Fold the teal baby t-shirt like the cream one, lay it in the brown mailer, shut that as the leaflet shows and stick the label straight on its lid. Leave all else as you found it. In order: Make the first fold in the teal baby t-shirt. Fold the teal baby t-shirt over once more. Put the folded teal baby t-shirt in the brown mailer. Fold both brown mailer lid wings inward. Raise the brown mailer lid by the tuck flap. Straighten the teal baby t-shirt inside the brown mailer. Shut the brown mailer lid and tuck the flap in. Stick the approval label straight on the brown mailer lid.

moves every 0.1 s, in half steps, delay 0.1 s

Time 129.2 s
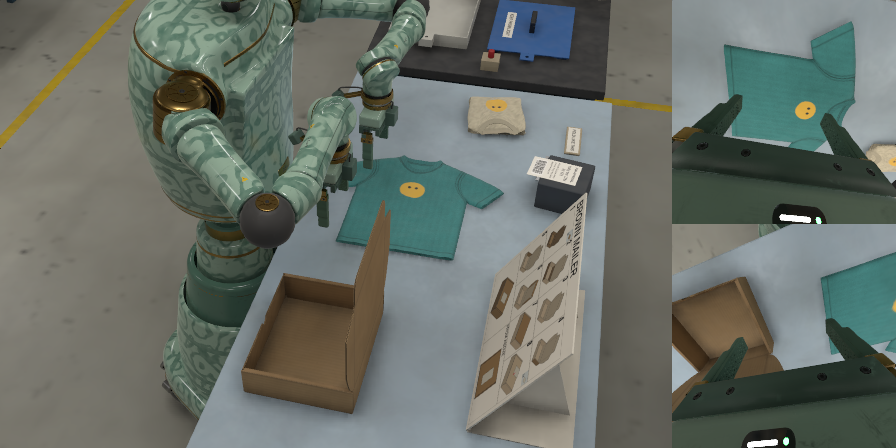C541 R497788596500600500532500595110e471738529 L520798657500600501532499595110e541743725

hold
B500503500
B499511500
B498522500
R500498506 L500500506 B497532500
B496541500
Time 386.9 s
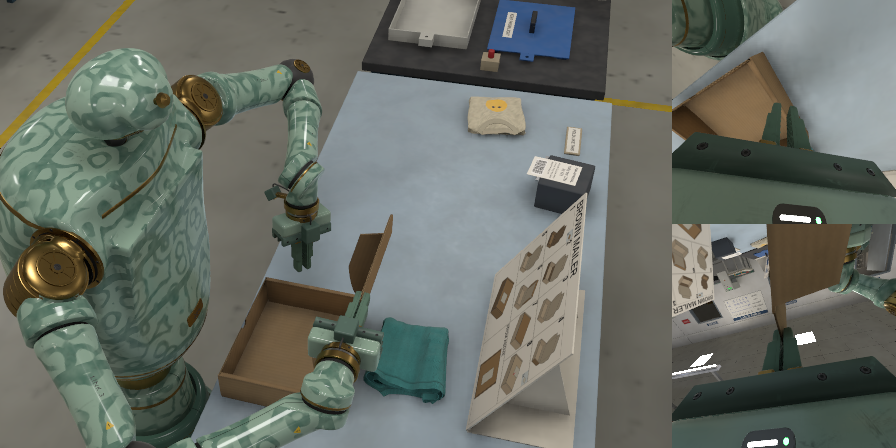C541 R508761508528499596404502528002e427764423 L481812580498599486583510555015e474749660

R445506514492498473500 L540482519500486506505
R449508513492498473500 L553486520497484509500
R452508513492498476500 L567488519497482509505
R456508511494500480500 L578490516499482510500
R465506508495500485500 L585490514499480510505
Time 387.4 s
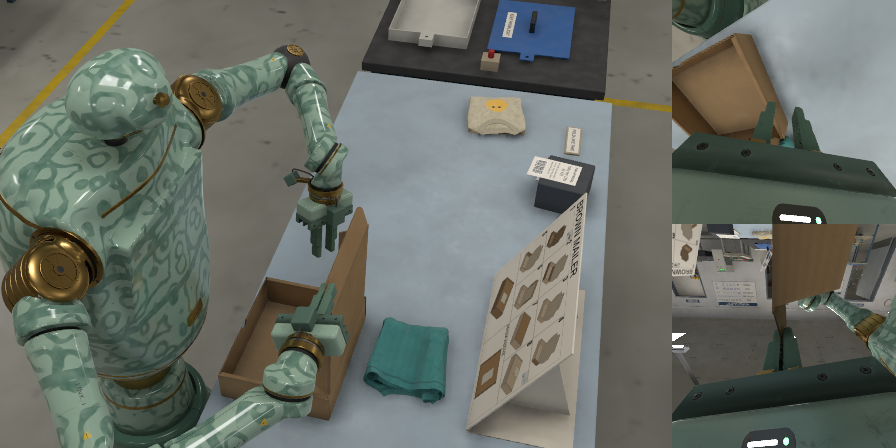C541 R494760512527499596408528527002e418765419 L495808585493598484573516567025e474745661

R476506505497498489500 L587492510499480510500
R486504503497498494500 L585492506499480510505
R493504502497500497500 L579494498499480510500
L570498489497480509500
L564504478497478506500
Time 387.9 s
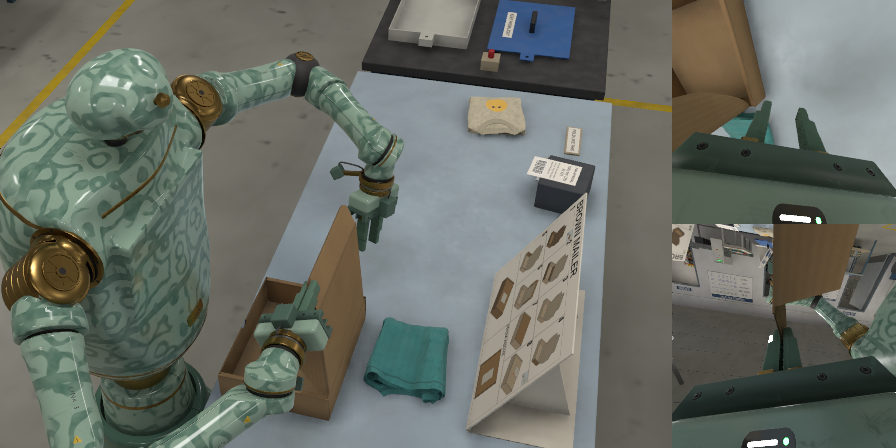C541 R489761514527499596410536526002e416766419 L517806587487597481557523579035e482748654

L561508467499476501505
L558516453499476499500
L556522446499476499500
L549528442497478500500
L542530441497480500505
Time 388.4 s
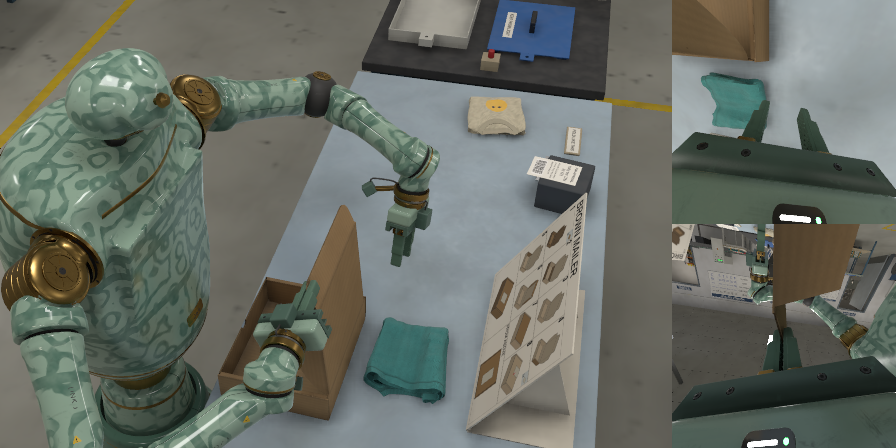C541 R489761514527499596410536526002e416766419 L533809576489596476539526588040e491754640

L532530445499482499500
L521528454499486499500
L509526459499490499500
L502526463500492497500
L499524466501494499500
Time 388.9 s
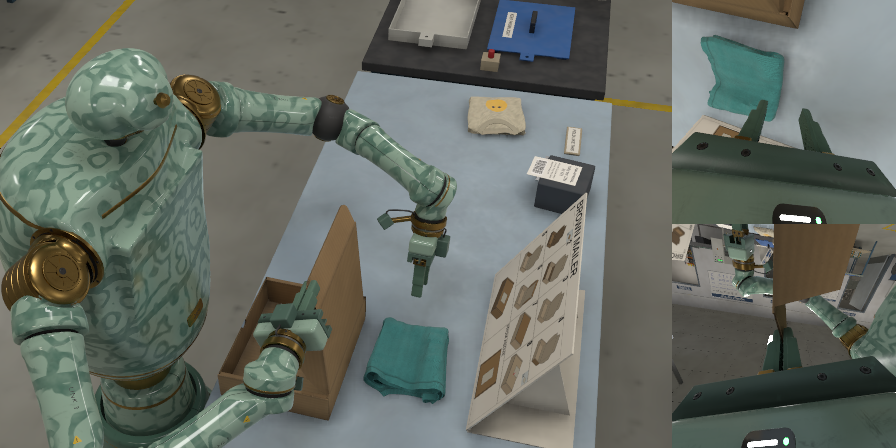C541 R489761514527499596410536526002e416766419 L540817563492596473527528592045e495759629

L496522469500496500500
L496518475
L497512483499498499500
hold
L499500499
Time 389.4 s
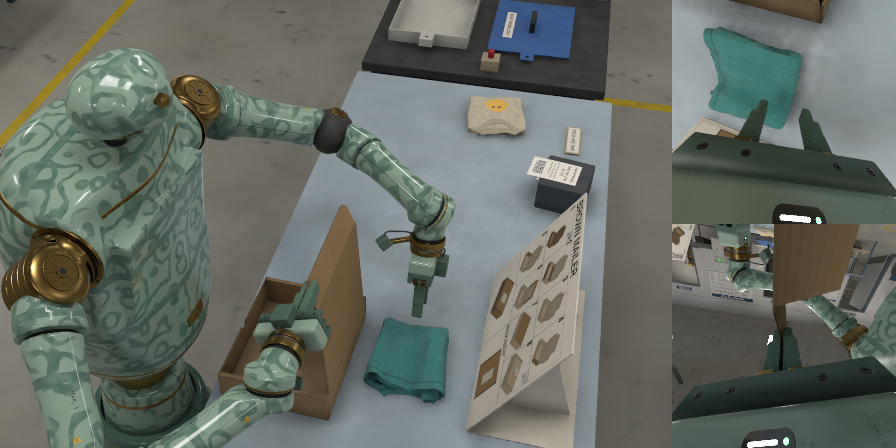C541 R489761514527499596410536526002e416766419 L539822557493596473524528593045e496761625

hold
hold
L499504499503498500500
L500512497506498500500
L500518494507498498500
L498524493507496498500
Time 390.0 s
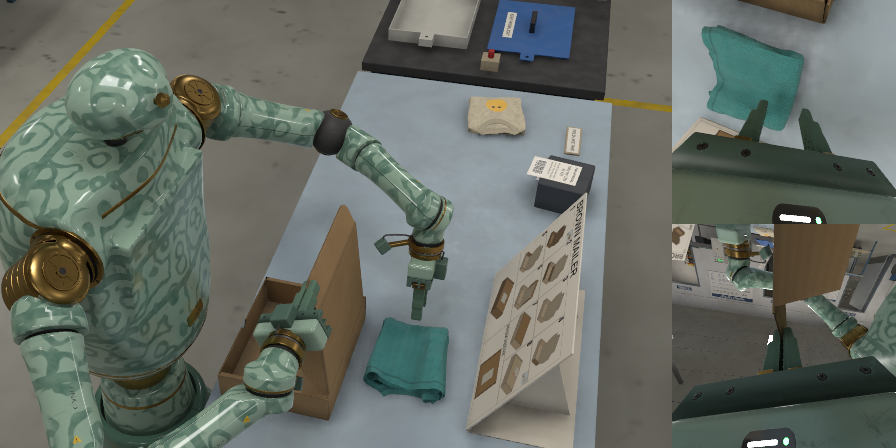C541 R489761514527499596410536526002e416766419 L539824556494597475523526594045e496762624

L498526493507496498500
L498526493507498498500
L498524496
L498522496504500498500
L499522499
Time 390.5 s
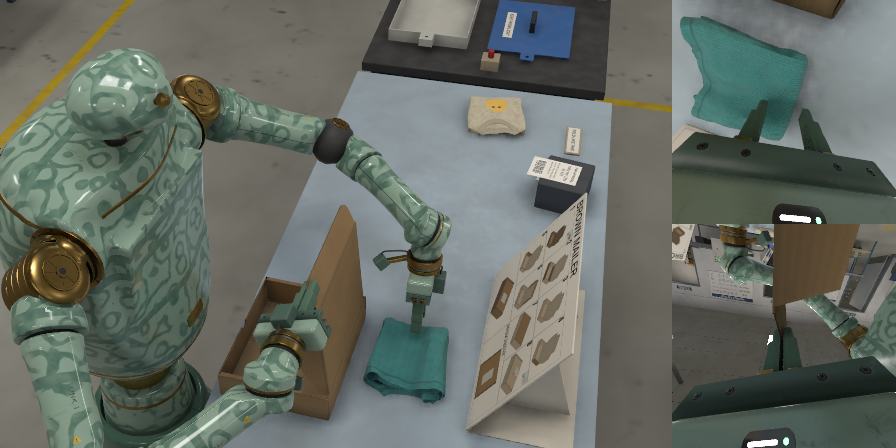C541 R489761514527499596410536526002e416766419 L539830555495598480521520596045e496765619

L499520499
L499516499
L500510497
hold
hold
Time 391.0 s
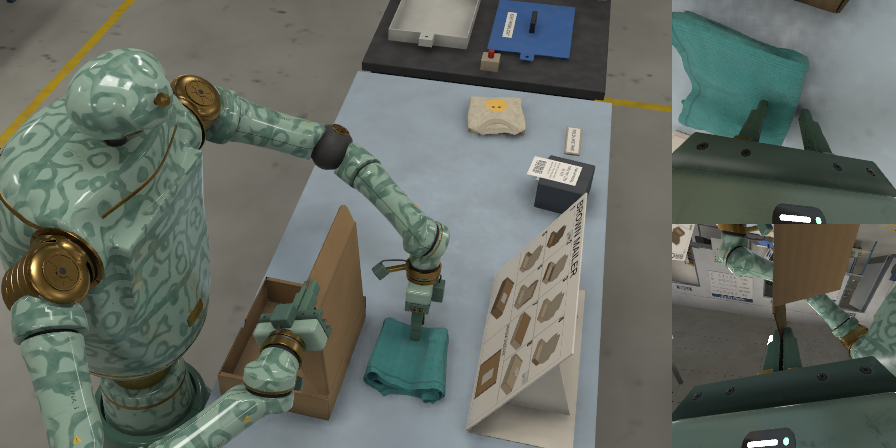C541 R489761514527499596410536526002e416766419 L539835554496598481522519596045e496766618

hold
L500500500
L500502500
L500504500
L500504500
L499504499
hold
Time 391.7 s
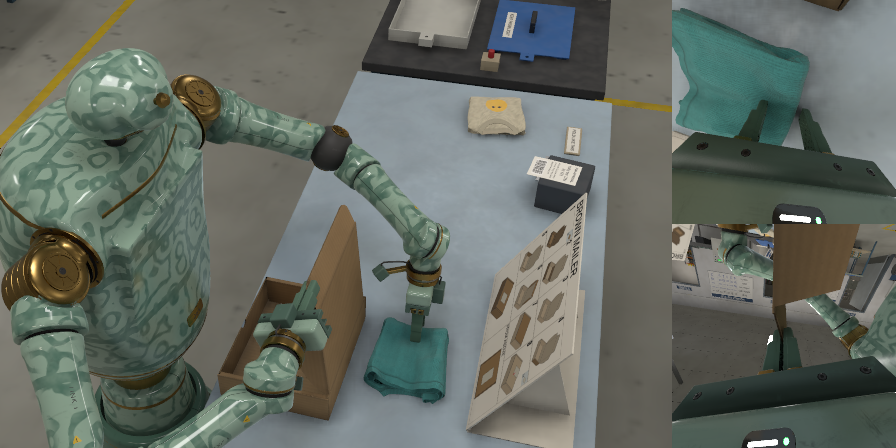C541 R489761514527499596410536526002e416766419 L539836554496598481521519596045e496767618

L499502499
L499504499
hold
L500502500
L500502500
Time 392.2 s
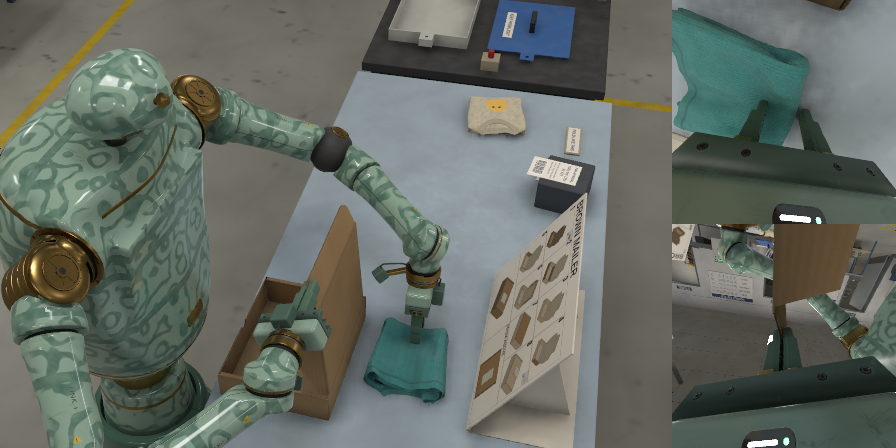C541 R489761514527499596410536526002e416766419 L539836554496598481521519596045e496767617

hold
L500504500500500500495
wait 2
L499502499
L499502499500500500493
hold
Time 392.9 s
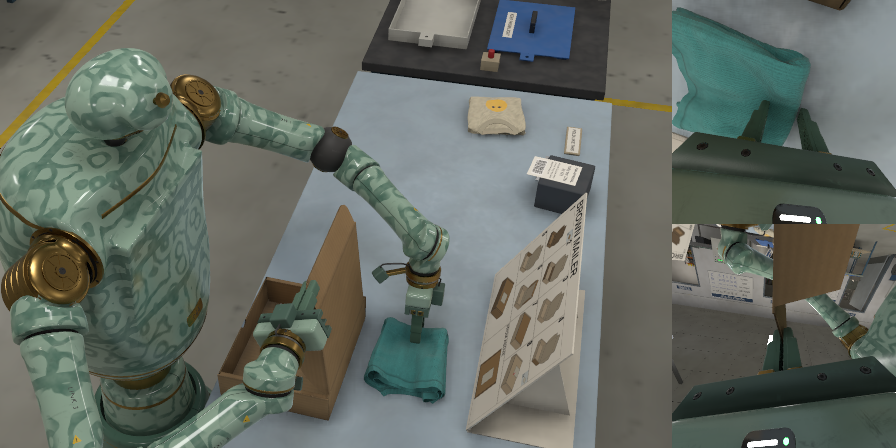C541 R489761514527499596410536526002e416766419 L539837554496598481521519596034e496767617

L500502500500500500493
hold
hold
hold
L500504503503500500493
hold
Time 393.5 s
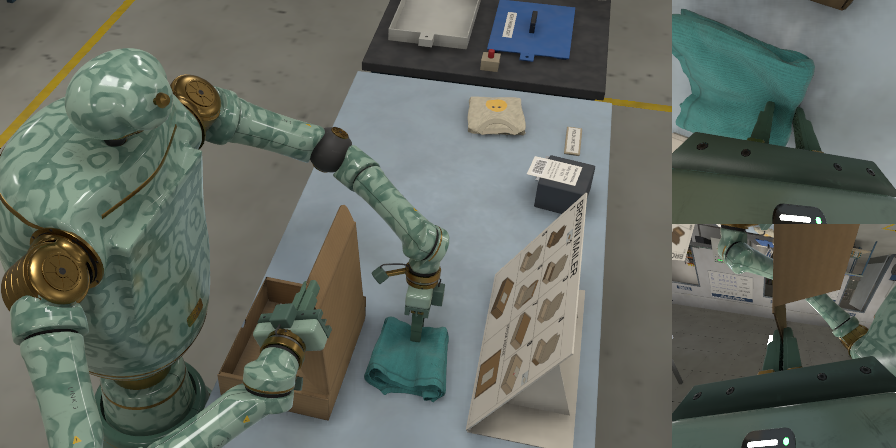C541 R489761514527499596410536526002e416766419 L539837553496598481521519596021e496767617

hold
hold
L499504501500500500493
hold
hold
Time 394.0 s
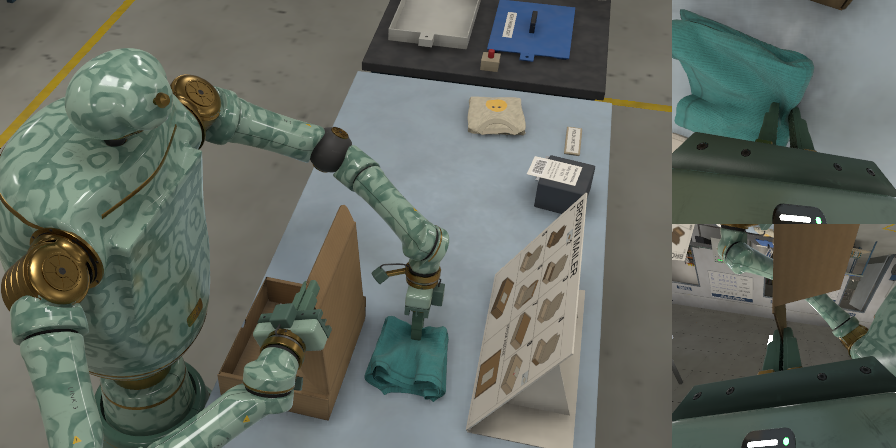C541 R489761514527499596410536526002e416766419 L539837554496598481522519596016e496767617

hold
L499502501501500501494
hold
L500504500
hold
L500504500500500500496
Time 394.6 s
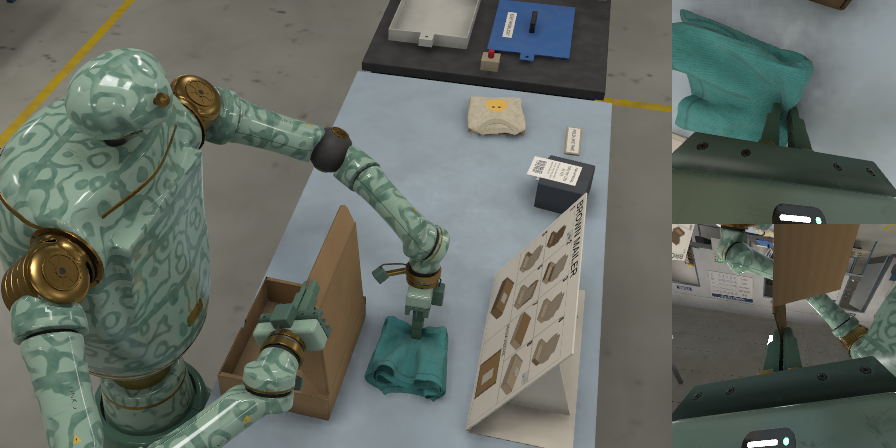C541 R489761514527499596410536526002e416766419 L539836554496598482521519596011e496767617

hold
L499504501500500500497
hold
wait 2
L497504503503500500497
hold
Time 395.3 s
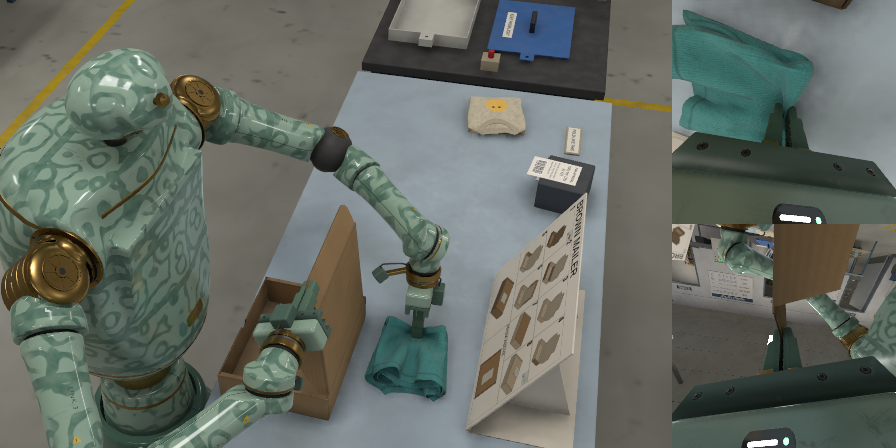C541 R489761514527499596410536526002e416766419 L539836553496598481522519596005e496767617

L500504503
hold
hold
hold
L499500504
L499492504
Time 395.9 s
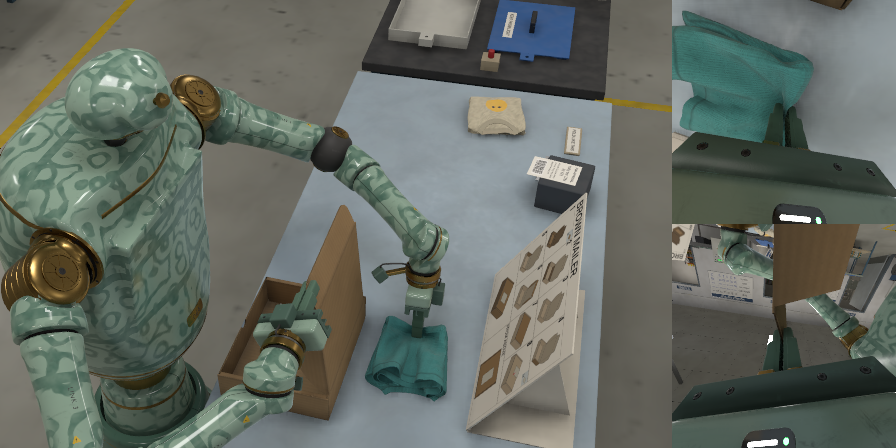C541 R489761514527499596410536526002e416766419 L539836554496598482522519596005e496767618

L502482507
L503474508
L503466508
L503460508501500501500
L502460510
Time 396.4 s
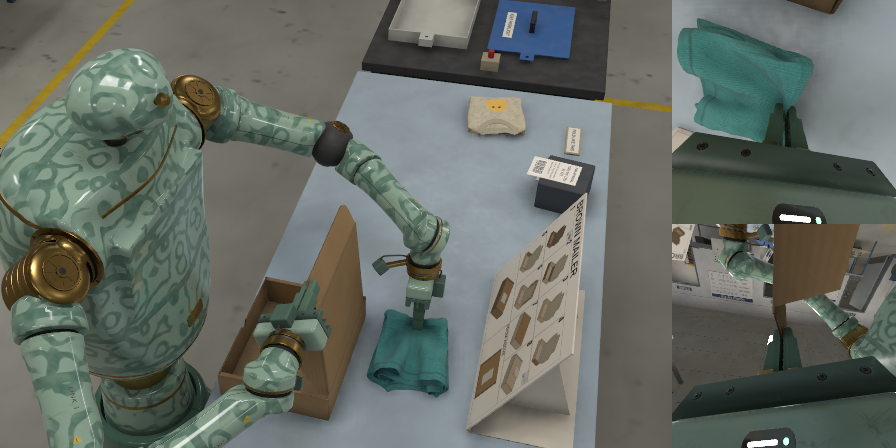C541 R489761514527499596410536526002e416766419 L539830556496598482522518596005e497763620

L502460510
L503460511503500500500
L505460513
L505460515503500500500
L503458517
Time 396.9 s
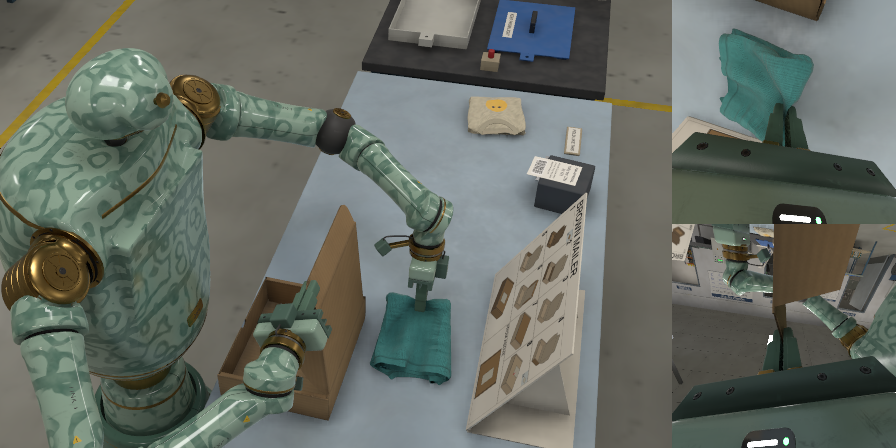C541 R489761514527499596410536526002e416766419 L540819559496599484521516596005e498758624

L505456518503502500500
L505454521504502498500
L506454522504502498500
L506456522506500500500
L506458522506500500500
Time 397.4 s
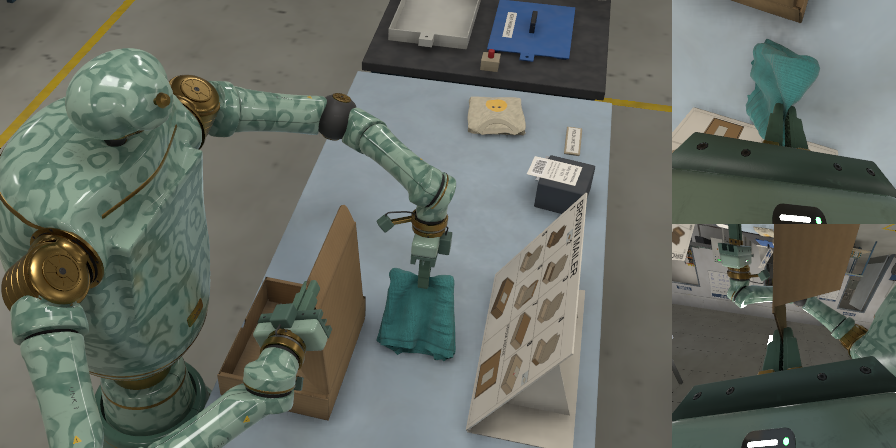C541 R489761514527499596410536526002e415766419 L542807564497599487523513596005e499751628

L505458524504502498500
L505460527503502500500
L504460531504502501500
L504458534506500500500
L500458535504500498500
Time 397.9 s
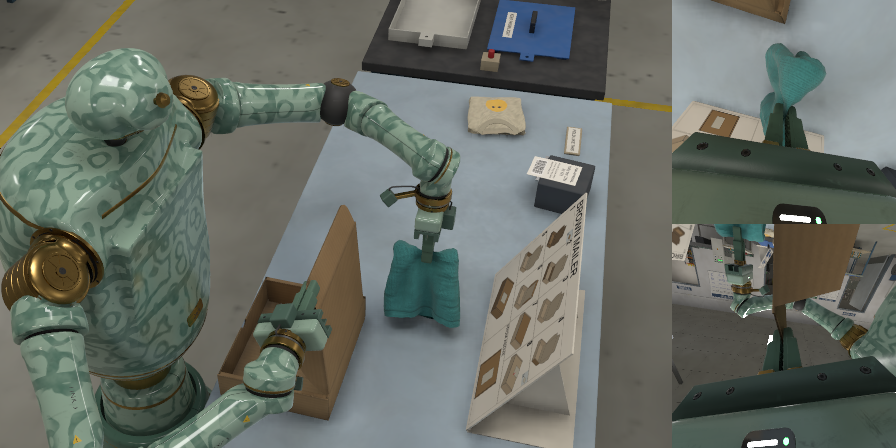C541 R489761514527499596410536526002e416766419 L543797571497600492524509597005e499745632

L498460537504502498500
L496466537506502500500
L493472531506502500500
L488478527506502500500
L482484525507500498500
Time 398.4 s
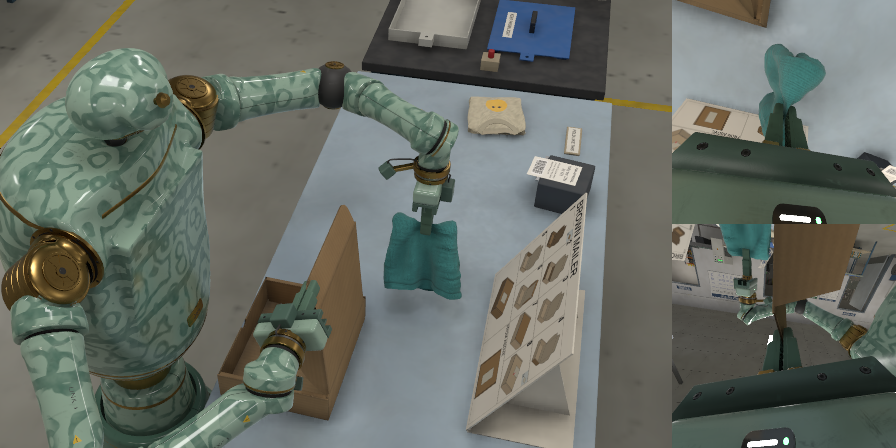C541 R489761514527499596410536526002e416766419 L542788581498600496525504597005e497740638

L475488523507500498500
L467490524507502498500
L460490525507502498500
R504502498500500503500 L454492528510500498500
R510504495502500507500 L450494527510500498500
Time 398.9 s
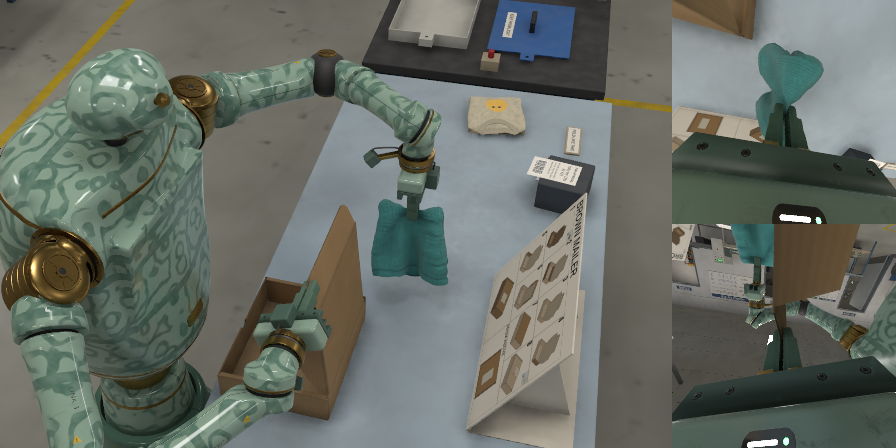C541 R489761514527499596410536526002e416766419 L534785587501600502526498597005e492736645

R518504492503500511500 L448494526510500498500
R525506491503500517500 L448494526510502498500
R532508489505500521500 L453496524511502500500
R538510489505500524500 L454498520511500500500
R543512486505500527500 L455500516511500497500
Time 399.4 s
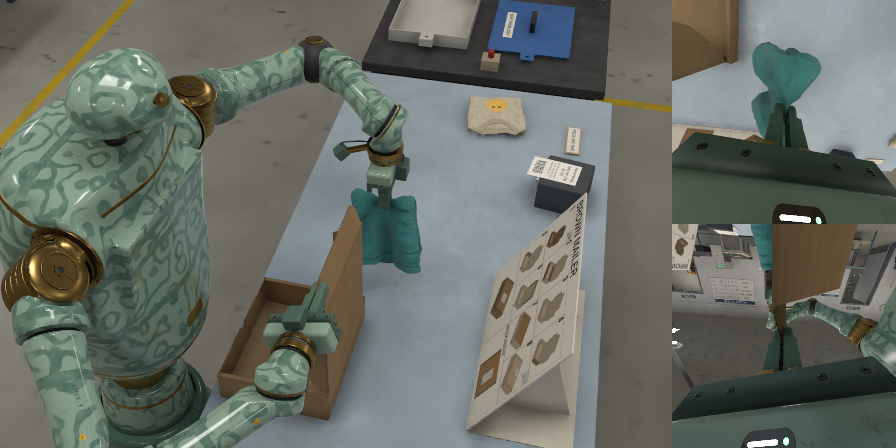C541 R495760512527499596407525526002e420765420 L520783594503599512527488596005e487734652

R546514486507500528500 L454500509513500495500
R545516487505500530500 L451502503514500497500
R545516484505500530500 L447502495516500498500
R542516485505500530500 L446504490516500498500
R539514487505500527500 L446504488517500497500
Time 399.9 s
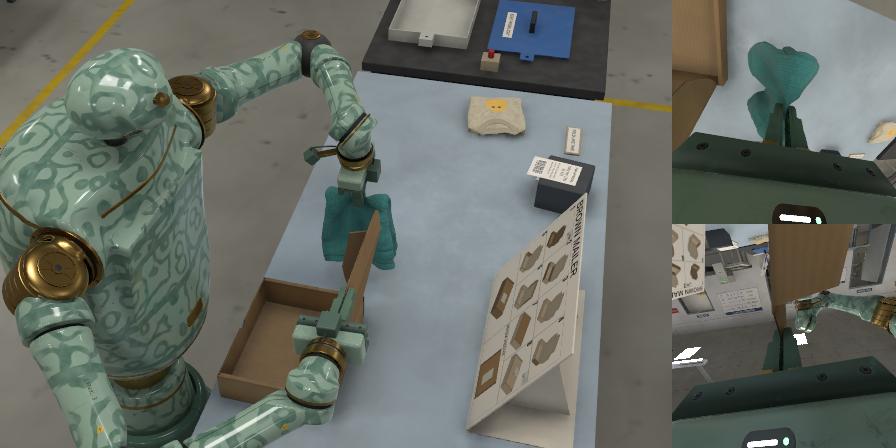C541 R507761509526499596404502527002e428763423 L507784595507597524526475593005e487732652

R532512489504500523500 L446504485517500497500
R528510491501500520500 L448504482514500497500
R521508492500500514500 L456504483513500498500
R513504495500500508500 L463504487510500498500
R506502497500500506500 L473502491507500498500
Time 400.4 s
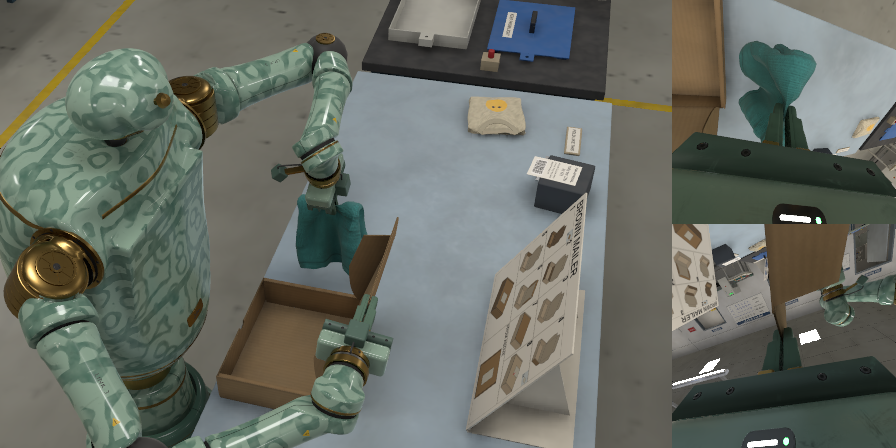C541 R514763506526499596405486526002e433762426 L494785591510593536525462589005e495728642

L481500494506500500500
L490500496503500500500e508488486
R500500500499500501500
hold
hold
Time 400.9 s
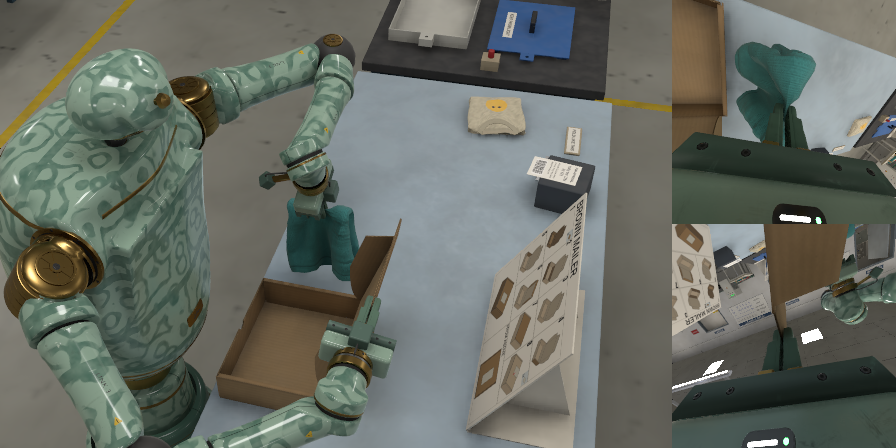C541 R515763506527500596405484526002e433762426 L491786590510591539525459588005e497726639

hold
hold
hold
hold
hold
